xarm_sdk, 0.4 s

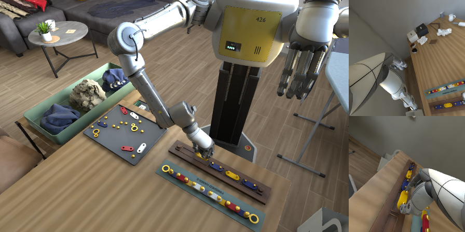R 492 -49 70, 0 0 -100, 25 97 0, 27, tips 13 19 134, 17 77 135, 7 48 72, -11 45 64. L 581 129 582, 0 0 -100, -100 0 0, 104, tips 9 10 133, 25 -112 135, 6 -113 135, -11 -113 131. Base. Camera 1056 45 863, -66 -27 -71, -37 93 -1
right.set_servo_cartesian([491.6, -49.3, 70.1, 180.0, -0.2, 165.4])
right.set_gripper_position(222)
right.move_thumb(13.5, 19.4, 133.8)
right.move_index(16.6, 77.4, 135.4)
right.move_middle(7.1, 48.1, 72.1)
right.move_ring(-10.6, 44.5, 63.6)
left.set_servo_cartesian([580.6, 129.1, 581.8, 179.9, 0.0, -90.0])
left.set_gripper_position(850)
left.move_thumb(8.8, 10.0, 133.1)
left.move_index(24.9, -112.4, 134.9)
left.move_middle(6.5, -112.6, 135.3)
left.move_ring(-11.3, -113.2, 131.3)
base.move(0.0, 0.0, 0.0)

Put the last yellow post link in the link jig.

right.set_servo_cartesian([490.8, -51.2, 70.3, 179.9, -0.2, 165.5])
right.set_gripper_position(99)
right.move_thumb(13.5, 25.4, 133.0)
right.move_index(16.3, 72.3, 134.7)
right.move_middle(7.1, 48.1, 72.0)
right.move_ring(-10.5, 44.6, 63.6)
left.set_servo_cartesian([580.5, 128.9, 581.9, 179.9, 0.0, -90.0])
